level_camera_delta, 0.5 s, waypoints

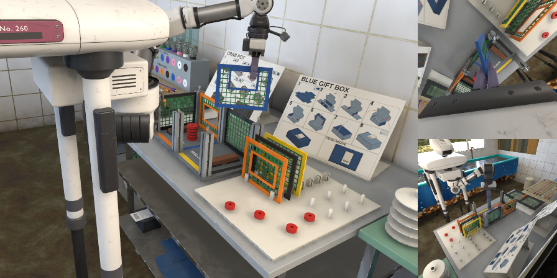R 165 282 1174, 0 100 0, -9 0 -100, 5. Base. Camera 1405, 3 41 91, 100 -6 0

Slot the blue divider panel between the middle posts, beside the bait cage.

R373501595500431500496
